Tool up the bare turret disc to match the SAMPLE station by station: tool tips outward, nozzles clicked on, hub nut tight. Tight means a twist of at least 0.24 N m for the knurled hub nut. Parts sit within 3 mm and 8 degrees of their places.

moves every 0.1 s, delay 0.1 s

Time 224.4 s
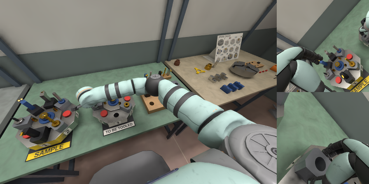C548 R442625330501600500467500594042t513511605i520565606m505565606e524571317 L406544257500600500533500406081t513510603i518411604m503410605e403517164 E481544

hold
R502500499t500520496i499490498m500490497
Rt500501500i500500501m500499500
Rt500499500i500501500m500501500
Rt500498500i500501500m500501500
Rt500498500i500501500m500502500
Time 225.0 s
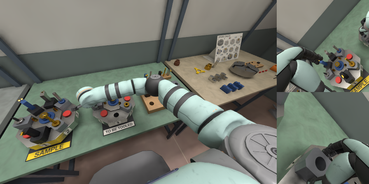C548 R442626331501600500467500594046t513509605i520568606m505568606e524571317 L406544257500600500533500406081t513510603i518411604m503410605e403516164 E481544

Rt500498500i500502500m500502500
Rt500493499i500508499m500508499
R501498499t500494499
Rt500497500i500504500m500504500
hold
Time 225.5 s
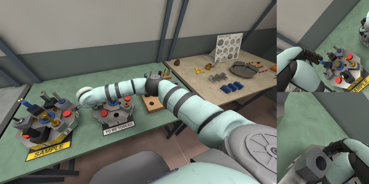C548 R442626330501600500467500594060t513503604i520575605m505575605e524571317 L406544257500600500533500406081t513510603i518411604m503410605e403516164 E481544

R501495499i500499500m500499500
R501489499t500501500
R502481500t500501500
R504475501t500501500
R512475503t500495500i500506500m500506500
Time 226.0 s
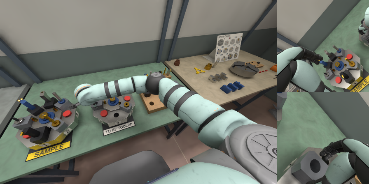C548 R442619331500600500467500594058t513504604i520574605m505574605e525567318 L406544257500600500533500406081t513510603i518411604m503410605e403516164 E481544

R525478509t500492500i500509500m500509500
R538484515
R547490519
R552494520
R554497521
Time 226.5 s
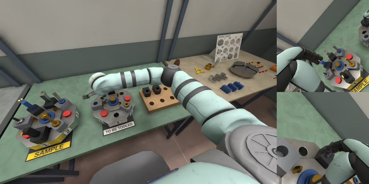C548 R463611339500600501467499594074t513496604i520583605m505583605e546564325 L406544257500600500533500406081t513510603i518411604m503410605e403516164 E481544

R554499521
R554500520
R553502521
R553503521
R553504520
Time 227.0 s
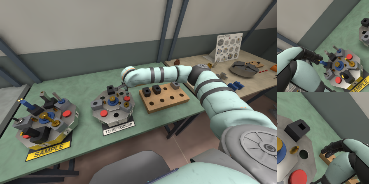C548 R492612351500600500467500594074t513496604i520583605m505583605e575563325 L406544257500600500533500406081t513510603i518411604m503410605e403517164 E481544

R553504521
R553505521
R552506520
R552507520
R551508520
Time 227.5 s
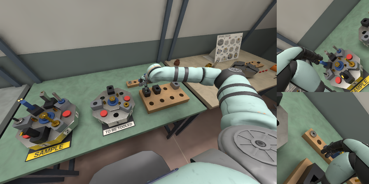C548 R521616363500600500467500594074t513496604i520583605m505583605e598561315 L406544257500600500533500406081t513510603i518411604m503410605e402517164 E481544

R548509519
R543509517
R533508513e513494490
R521508508
R511505503
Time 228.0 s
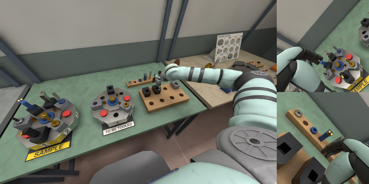C548 R541622371500600500467500594074t513496604i520583605m505583605e608559308 L406544257500600500533500406081t513510603i518411604m503410605e402516164 E481544

R503501500
hold
R500498499
hold
R500501499
R500505500
